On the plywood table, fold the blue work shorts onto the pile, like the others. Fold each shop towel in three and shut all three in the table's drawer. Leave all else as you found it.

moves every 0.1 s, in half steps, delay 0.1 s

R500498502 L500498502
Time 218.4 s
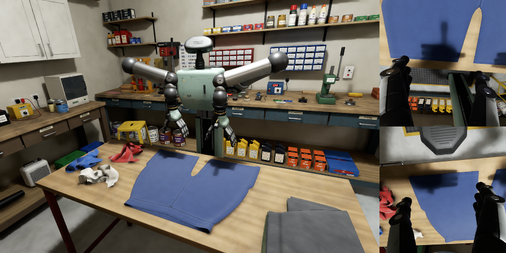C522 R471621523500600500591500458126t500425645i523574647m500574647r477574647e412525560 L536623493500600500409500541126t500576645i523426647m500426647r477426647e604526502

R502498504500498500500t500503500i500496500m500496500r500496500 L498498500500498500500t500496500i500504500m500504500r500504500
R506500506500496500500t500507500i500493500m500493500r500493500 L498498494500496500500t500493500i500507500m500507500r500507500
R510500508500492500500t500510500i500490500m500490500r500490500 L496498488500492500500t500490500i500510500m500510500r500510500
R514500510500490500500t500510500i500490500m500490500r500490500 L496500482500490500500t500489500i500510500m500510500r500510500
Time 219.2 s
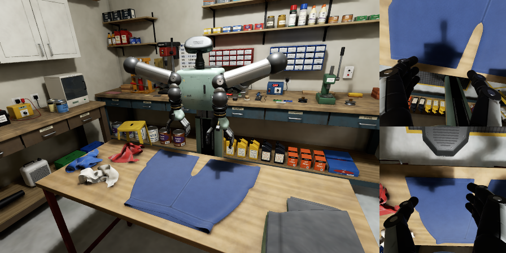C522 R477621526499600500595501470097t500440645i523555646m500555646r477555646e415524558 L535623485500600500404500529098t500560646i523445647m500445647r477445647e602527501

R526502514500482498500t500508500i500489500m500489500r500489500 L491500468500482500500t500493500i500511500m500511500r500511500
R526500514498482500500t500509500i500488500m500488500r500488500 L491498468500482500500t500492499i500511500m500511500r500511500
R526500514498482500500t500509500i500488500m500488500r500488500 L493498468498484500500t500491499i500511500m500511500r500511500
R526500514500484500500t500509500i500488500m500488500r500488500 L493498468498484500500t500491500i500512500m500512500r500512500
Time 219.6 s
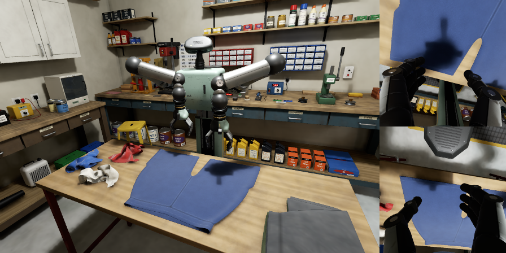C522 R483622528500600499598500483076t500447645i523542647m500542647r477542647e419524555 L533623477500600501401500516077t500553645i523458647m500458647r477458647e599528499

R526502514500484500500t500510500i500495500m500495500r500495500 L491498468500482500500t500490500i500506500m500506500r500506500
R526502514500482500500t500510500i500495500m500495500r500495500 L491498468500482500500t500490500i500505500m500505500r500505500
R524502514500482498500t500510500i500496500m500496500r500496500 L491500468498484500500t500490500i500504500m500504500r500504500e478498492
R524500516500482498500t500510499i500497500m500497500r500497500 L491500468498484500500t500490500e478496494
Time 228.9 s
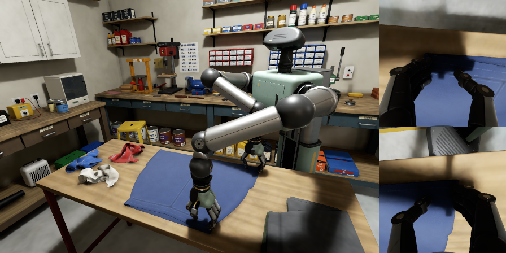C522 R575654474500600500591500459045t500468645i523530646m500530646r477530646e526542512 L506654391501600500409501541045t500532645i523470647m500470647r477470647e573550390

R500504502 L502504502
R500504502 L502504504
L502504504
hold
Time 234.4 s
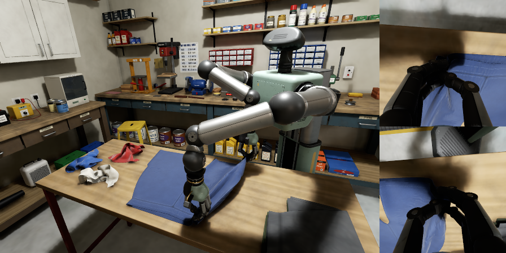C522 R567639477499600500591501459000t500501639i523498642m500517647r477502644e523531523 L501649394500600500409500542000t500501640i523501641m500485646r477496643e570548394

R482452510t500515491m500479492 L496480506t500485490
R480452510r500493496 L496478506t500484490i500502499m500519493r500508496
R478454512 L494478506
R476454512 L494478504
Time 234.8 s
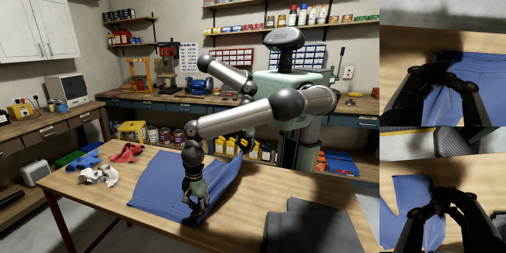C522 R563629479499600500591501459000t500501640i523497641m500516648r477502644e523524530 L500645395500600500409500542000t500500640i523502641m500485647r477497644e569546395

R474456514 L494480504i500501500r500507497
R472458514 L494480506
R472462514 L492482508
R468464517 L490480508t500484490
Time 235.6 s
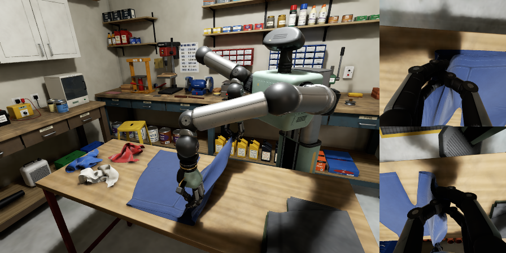C522 R550612484500600500591500459000t500501640i523497641m500517648r477502644e522515548 L495637397500600500409500542000t500500641i523503641m500484648r477499643e567543399

R484482510 L496492504i500502499
R492488506 L498494502m500521492
R498494504
Lr500507497
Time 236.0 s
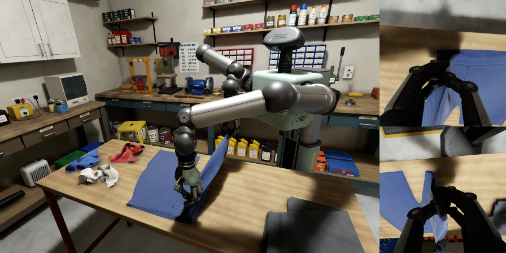C522 R546608486500600500591500459000t500501640i523497641m500517648r477502644e522513552 L494635397500600500409500541000t500499640i523504641m500484648r477499643e566542400

hold
L502498502
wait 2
R500494502 L502492502
R498488500 L502484504
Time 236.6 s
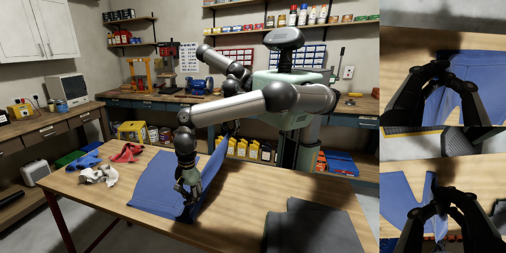C522 R546608486500600501591501459000t500501640i523497641m500517648r477502644e522513552 L494635397500600500409500541000t500499640i523504640m500484648r477500643e566542400

R496484500 L500480504
R496486502 L502480504
R496486502498500500500 L502480504
R496488500r500493497 L502482506502500500500
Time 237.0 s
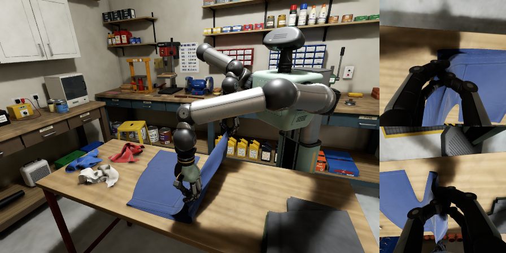C522 R545605486500600500591500459000t500501640i523497641m500517648r477501643e523512553 L494631398500600500409500541000t500499640i523505640m500484648r477501643e566540401

R500492500
R502496502 L502496502
Ri500498500
hold
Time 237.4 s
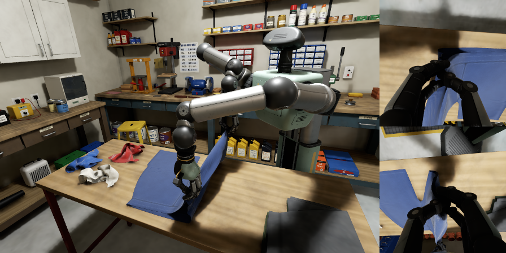C522 R544604485500600500591500459000t500501640i523497641m500517648r477500643e523512554 L494630398500600501409500541000t500499640i523505640m500484648r477502643e566539401

Rm500478492 L502498502
Rt500515490
Ri500499499
R504498502r500493496
hold
Rm500478491
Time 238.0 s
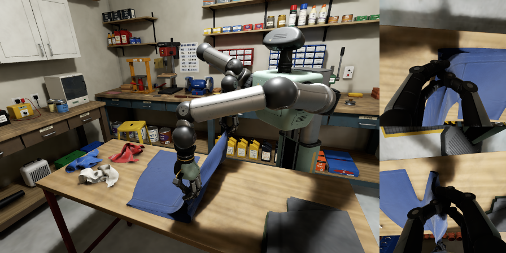C522 R544604485500600500591500459000t500501640i523495641m500517648r477500643e523512554 L493630398500600501409500541000t500499640i523505640m500484648r477502643e566539401

hold
Rr500494497
hold
hold
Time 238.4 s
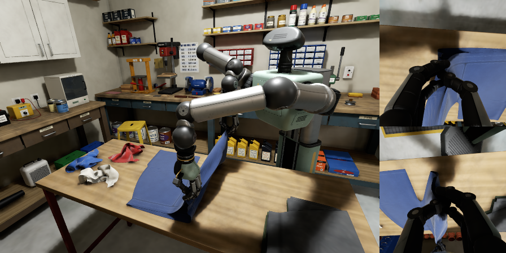C522 R544604485500600500591500459000t500501640i523495641m500517648r477500643e523511554 L493630398500600501409500541000t500499640i523505640m500484648r477502643e566539401

hold
B503495502
B508487506
B514477510
B519469513
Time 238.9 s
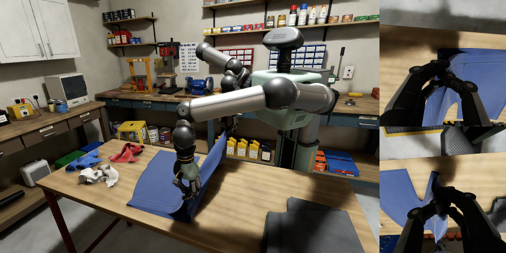C522 R542604486499600500592501460000t500501640i523495641m500517648r477500643e521512555 L493629398500600501408499540000t500499640i523505640m500484648r477502643e565539402

B525461517
B528455520
B531450522
B534446524
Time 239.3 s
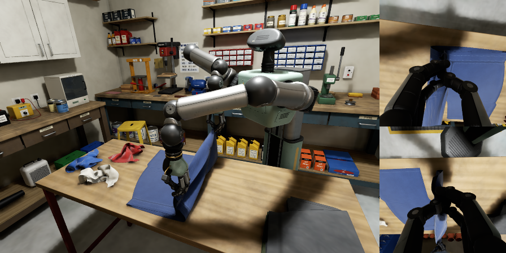C522 R527604495500600500594500465000t500501640i523495641m500517648r477500643e504512562 L482630405500600501407500536000t500499640i523505640m500484648r477502643e555540411

B536444525
B536443526
B536443525
B535445524
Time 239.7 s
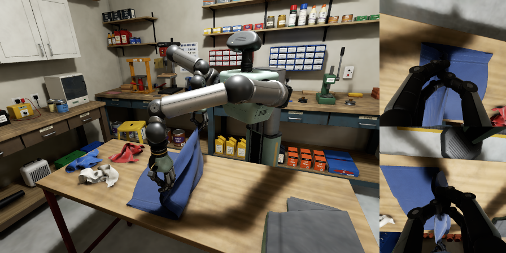C522 R505604505500600500596500472000t500501640i523495641m500517648r477500643e478512569 L467630411500600501404500528000t500499640i523505640m500484648r477502643e541539423

B533448523
B530452521
B526457519
B522465516
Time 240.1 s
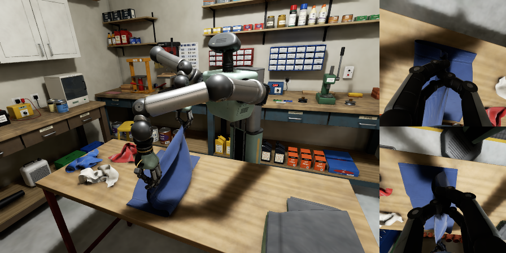C522 R486604513500600500598500478000t500501640i523495641m500517648r477500643e454512575 L454630417500600500402500522000t500499640i523505640m500484648r477502643e526539433

B517473512
B512481508
B506490505
hold
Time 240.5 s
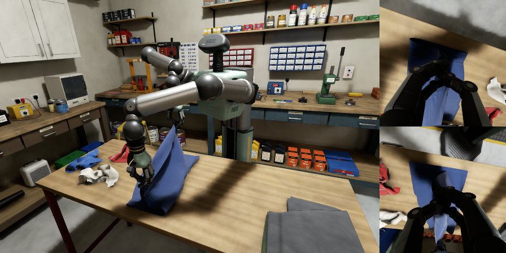C522 R476604516500600500598500482000t500501640i523495641m500517648r477500643e440511577 L447630419500600500402500519000t500499640i523505640m500484648r477502643e518539438

hold
hold
hold
hold
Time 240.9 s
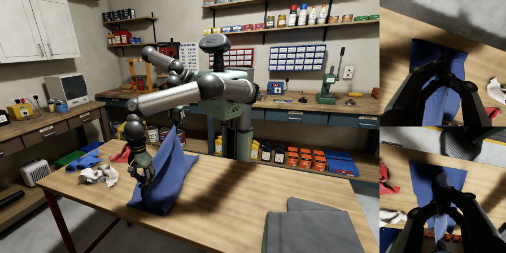C522 R477604515500600500598500482000t500501640i523495641m500517648r477500643e439511577 L448629418500600501402499518000t500499640i523505640m500484648r477502643e518539438

hold
hold
hold
hold
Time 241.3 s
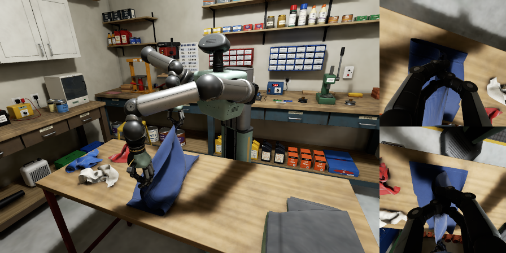C522 R476604515500600500598500482000t500501640i523495641m500517648r477500643e439512577 L447630418500600501402500518000t500499640i523505640m500484648r477502643e517539439

hold
hold
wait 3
R506494500 L504498502
R512490498500502500500 L506496502500502500500
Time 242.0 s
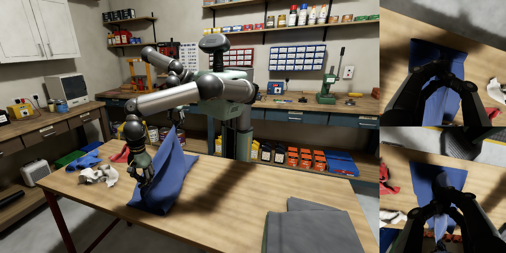C522 R476604515500600500598500482000t500501640i523495641m500517648r477500643e439512577 L448630418500600501402500518000t500499640i523505640m500484648r477502643e517539439

R520486494500504500500 L508496502500504500500
R526482492500506500500 L510496500498504500500
R532478487500506500500 L512496498498506500500
R534478485500506500500 L514494498500506500500
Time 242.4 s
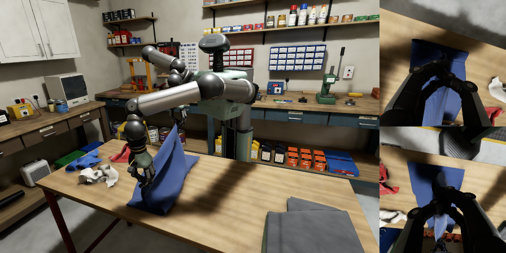C522 R480601514500600500598500479000t500501640i523495641m500517648r477500643e441510575 L449629418500600500402500521000t500499640i523505640m500484648r477502643e519539438

R538484485500508500500 L512496500500506500500
R542492485498508498500 L508496500500506500500
R546498485498508496500 L506498502500508500500
R548500483498506496500 L506500502500508500500
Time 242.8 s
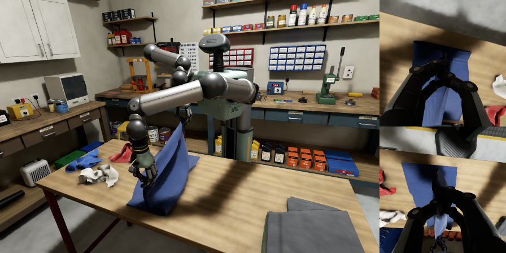C522 R488598510500600500597500474000t500501640i523495641m500517648r477500643e445509569 L451629417500600500403500525000t500499640i523505640m500484648r477502643e520538437

R548504485498506496500 L506502502498508500500
R544504487498508496500 L506502502498506500500
R532506493498508494500 L504502502500506500500
R518510500498506494500 L500502504500506500500
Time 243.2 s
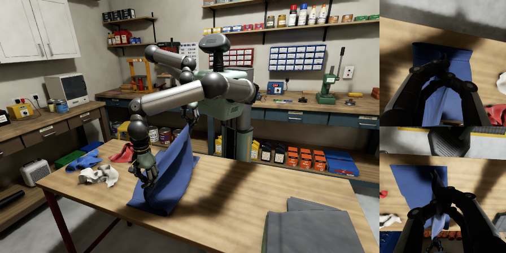C522 R498599506503600499595497469000t500501640i523495641m500517648r477500643e448510562 L452630417500600500405500531000t500499640i523505640m500484648r477502643e521538436

R500522508496506494500e480518508 L496506506500506500500
R488530514496506492500e466526519 L494512506
R484534516496506490500e462532521 L492514506500502500500
R484532514496504492500 L490510506500502500500
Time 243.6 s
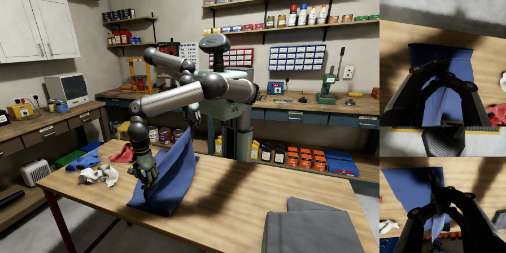C522 R499604506508600496593491465000t500501640i523495641m500517648r477500643e444514563 L451632418500600500406500535000t500499640i523505640m500484648r477502643e521539437

R488526512498504496500 L494508506500502500500
R494516510498502498500 L498504506
R500506506 L502502504
hold
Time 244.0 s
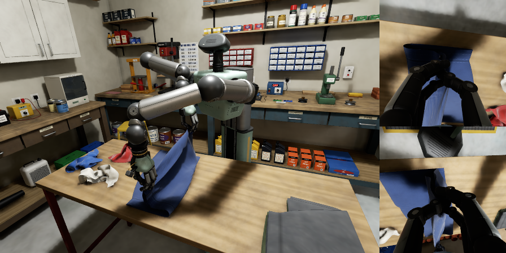C522 R496610508512599494592487462000t500501640i523495641m500517648r477500643e439519566 L450634418500600500407500536000t500499640i523505640m500484648r477502643e519540437

L502498502
hold
hold
hold
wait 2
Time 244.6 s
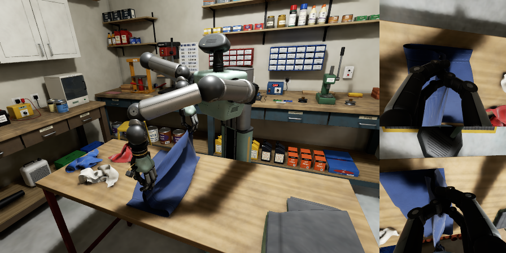C522 R496610508512599494592486463000t500501640i523495641m500517648r477500643e439519566 L450634418500600500407500536000t500499640i523505640m500484648r477502643e519540437

hold
R502494502500500498500 L504494502
R502486500 L506490500
R504478500 L510486500
R506470500 L514484500500502500500
R508464500498502498500 L516480498
